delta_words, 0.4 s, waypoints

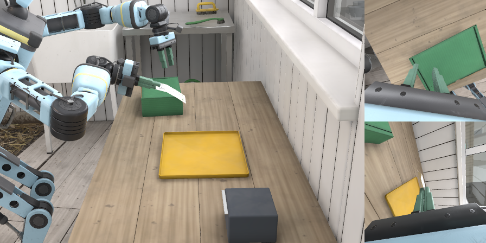R -101 490 1448, 95 31 5, 31 -95 1, 0. L -75 522 1817, 18 98 -12, -57 1 -82, 36. Base. Camera 669, -1 40 92, 100 3 0

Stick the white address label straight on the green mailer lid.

R left 35 up 1 away 152 ccw 1 L right 0 B500500500
